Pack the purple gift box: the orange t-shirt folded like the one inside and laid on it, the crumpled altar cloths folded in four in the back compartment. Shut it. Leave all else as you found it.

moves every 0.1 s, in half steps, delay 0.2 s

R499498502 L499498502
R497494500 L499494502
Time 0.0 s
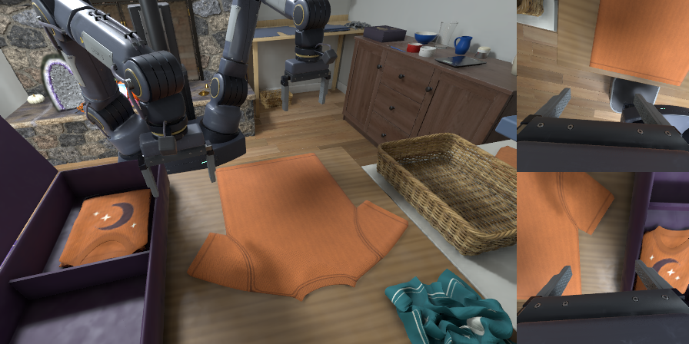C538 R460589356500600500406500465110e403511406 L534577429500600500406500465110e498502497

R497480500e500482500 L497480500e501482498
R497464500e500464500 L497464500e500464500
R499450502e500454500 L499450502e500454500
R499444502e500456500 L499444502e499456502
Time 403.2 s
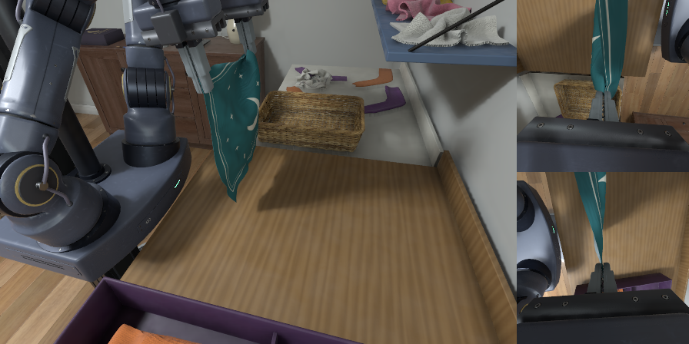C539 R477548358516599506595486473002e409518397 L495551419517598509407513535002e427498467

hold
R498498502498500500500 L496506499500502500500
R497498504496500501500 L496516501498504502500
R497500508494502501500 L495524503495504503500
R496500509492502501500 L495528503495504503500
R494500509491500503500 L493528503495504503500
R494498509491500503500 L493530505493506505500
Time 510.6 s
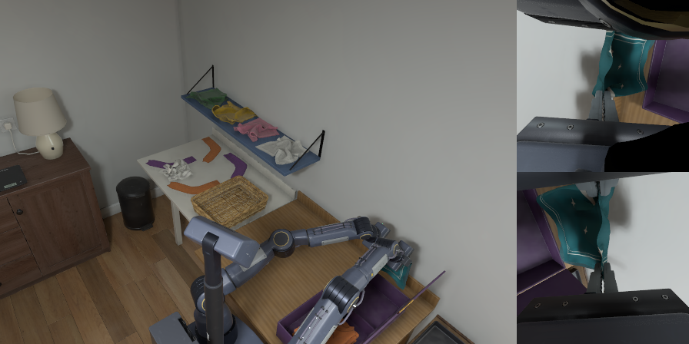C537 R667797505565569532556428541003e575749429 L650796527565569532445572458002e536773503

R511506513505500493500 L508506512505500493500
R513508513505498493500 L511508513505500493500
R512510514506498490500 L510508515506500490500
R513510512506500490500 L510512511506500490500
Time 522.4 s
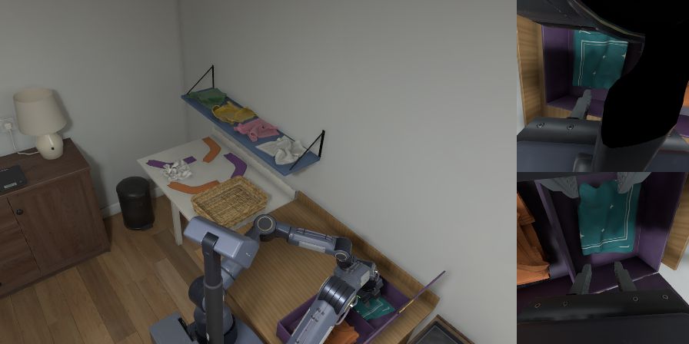C537 R633832482533594504576471559040e570742423 L615830505533594504424529442040e520774523

hold
R499498498
hold
hold
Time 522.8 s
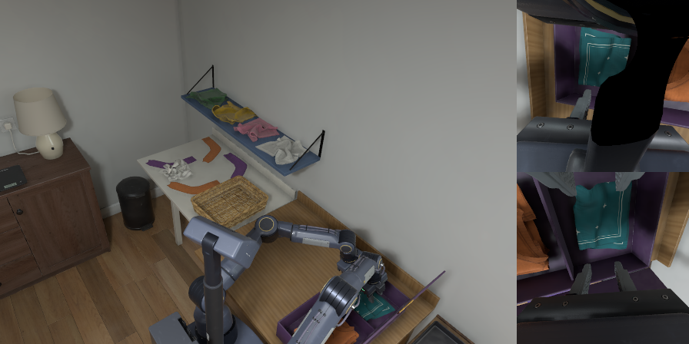C537 R634827482532595503576473559040e571742423 L617825505531595502424527441040e522773521

hold
R493492499503506501500 L487490504500492500500
R486484498504514503500 L474484511498484501500
R479478497506520504500 L462478514495478503500
R477476494506522504500 L459478516493474504500
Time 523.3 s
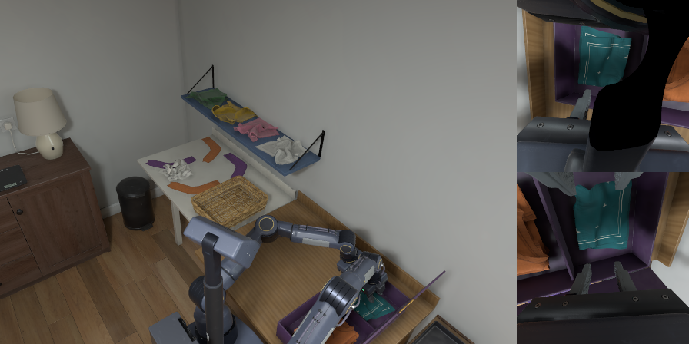C537 R634826482531595503578473556040e570741422 L615824506531595504426527438040e519771522

R474474493507524505500e480486496 L455476518493472504500
R471474492508526507500 L453476517493470504500
R469474491510528506500 L446476518493466504500
R467474488510530506500 L443476520493464504500e461478515
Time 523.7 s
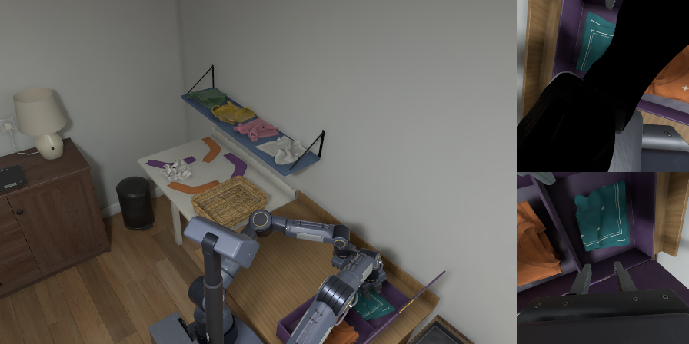C537 R629821481528596503587473541040e566738421 L607820510528596505438522424040e513766525

R464478487510530506500 L441482521492464506500
R462482486511532508500 L437486522492462506500
R459486485511532508500 L435490522493462504500
R460490482508534507500 L435494522493462504500
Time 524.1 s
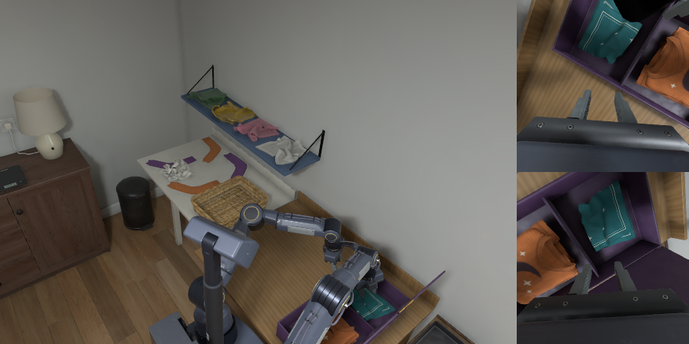C537 R622816479525597504595475519040e562733417 L595816514524597506460515410040e503761528

R456494479508534507500 L433498522493462504500
R456498479508534507500 L435500522495464503500e446482509
R454498476508536507500 L430500522495462503500e442482509
R453500474506536508500 L431500519495462503500e442480505
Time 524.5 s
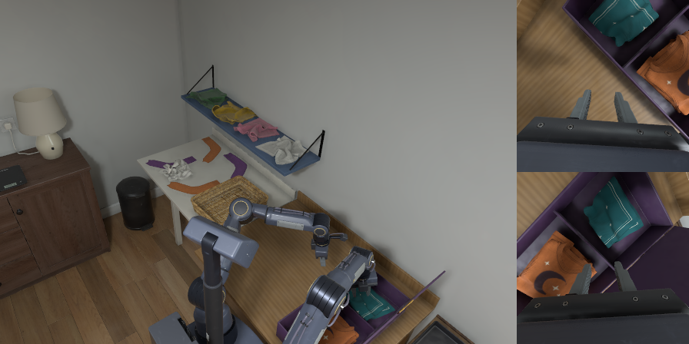C537 R613815476521598505598479494040e557730412 L581815519520598507486510402040e491756530

R453498474506534508500 L433502518496464502500e443478497
R453500472506532508500 L434504520496464502500
R453498472506532508500 L436506519495466503500
R454498471506532508500 L437506518494468501500
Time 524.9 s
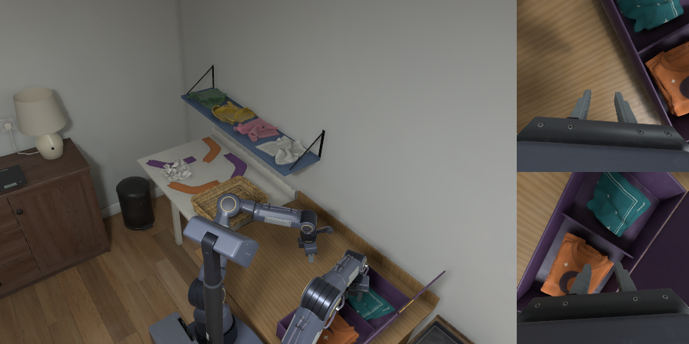C537 R604815471517598506594486468040e552726407 L567815524517598509513507401040e479751530

R457498472505528506500 L440508514496470500500
R457500472505526506500 L442508513496470502500
R460500473504526504500 L446508513496472502500
R462500474504524504500 L453508513496476502500e466490490
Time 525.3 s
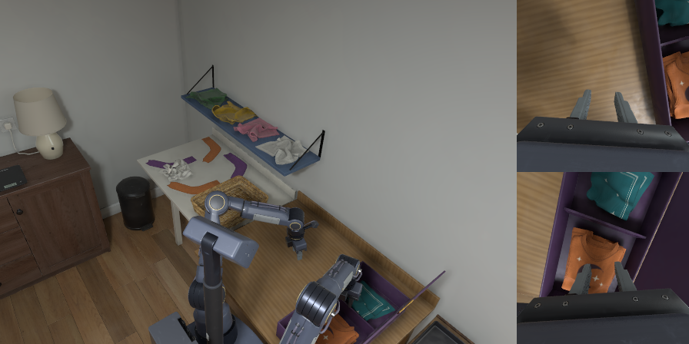C537 R594815466513599507585492448040e548723401 L554817528514599509535504407040e468746527

R466498477504520504500 L458510510496478502500
R472498480504516504500 L463510507496482502500
R485498487502510504500 L479504504498490501500
hold
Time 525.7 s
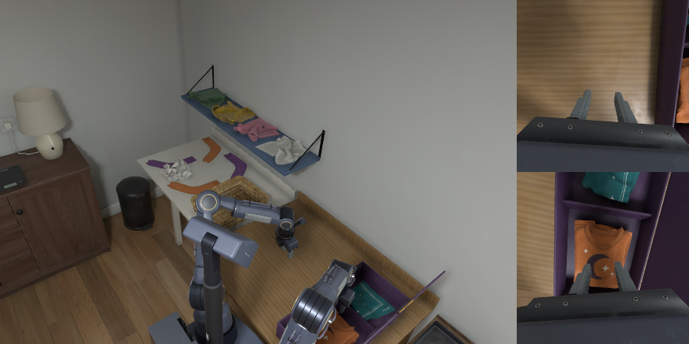C537 R587815461511599508576497435040e545722395 L545819531511599508551502414040e461744524

R498500496
L499498498
R499498498
R499490498e496492504 L499490498e501494502
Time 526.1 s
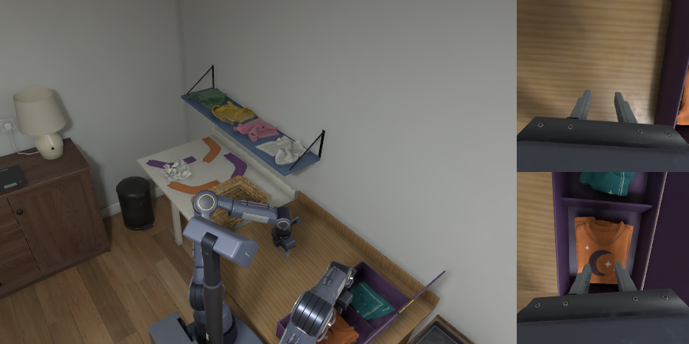C537 R586815460510599508574498432040e545722394 L543820531511599508554501416040e461743524

R499478498e496478504 L499476498e501480502
R497464499e497464504 L499462498e501464502
R499452498e500456500 L499450498e500456500
R499444498e500454496 L499444498e501452497
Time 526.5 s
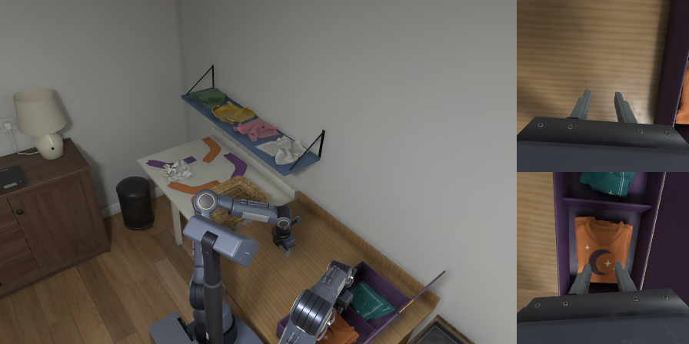C537 R586812460510599508574498433040e544717394 L543817531511599508554501416040e461739524

R499446498e501456497 L499446498e501454497
R499452498e500456500 L499452498e502456499
R499458498e499458503 L499458498e502460504
R501458497e501458502 L499458498e501460502
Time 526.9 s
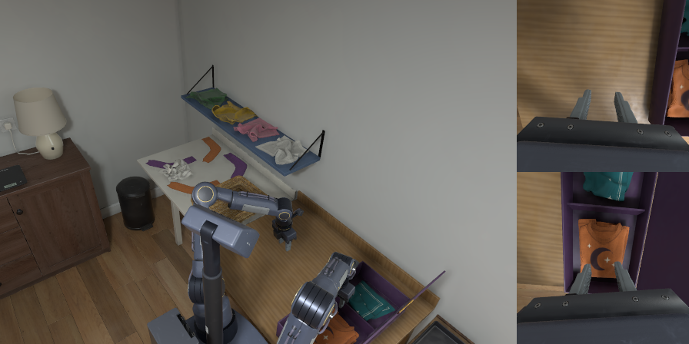C537 R586801460510599508574498432040e544708393 L543806531511599508554501416040e461729523

R500460496e501458502 L498460496e501460502
R499456498e500456500 L498456496e503458501
R499456498e501456502 L499456498e501458502
R499458498e499456503 L499458498e504458503
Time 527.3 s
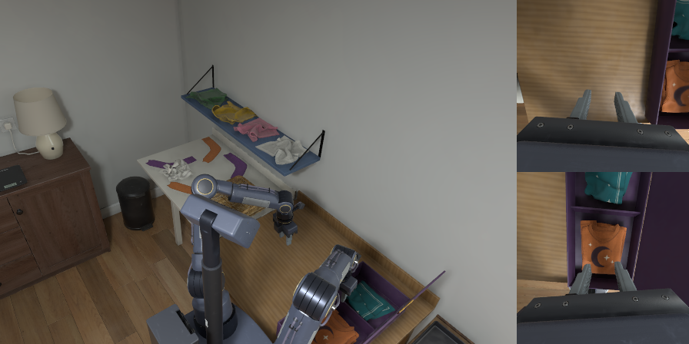C537 R586792460510599508574498432040e544699393 L543797531510599508554501416040e461721523

R498470496e502458508 L499470498e503462505
R498486496 L498484496e503478505
R499496498 Le502494504
L499498498
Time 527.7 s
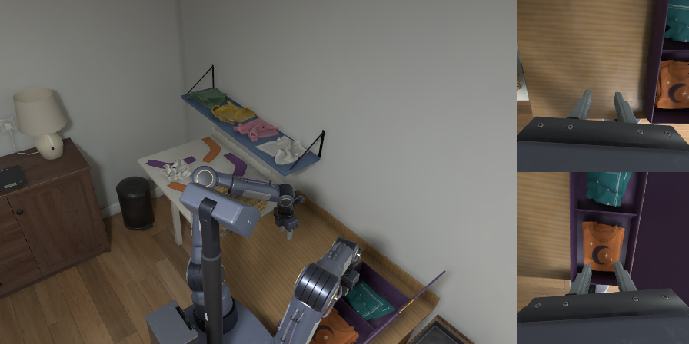C537 R586785460510599508574498432040e545691394 L543790531511599508554501416040e461713524

hold
hold
hold
B500505500
B500514500
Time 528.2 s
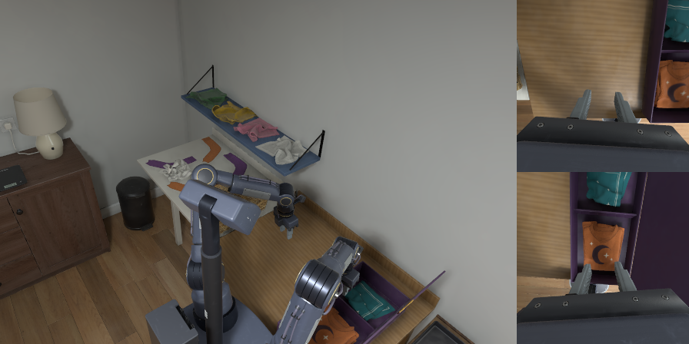C537 R586785460510599508574498432040e545691394 L543790531511599508554501416040e461713524

B499527500
B499538500
R493498504499500498500 B499548500
B499557500
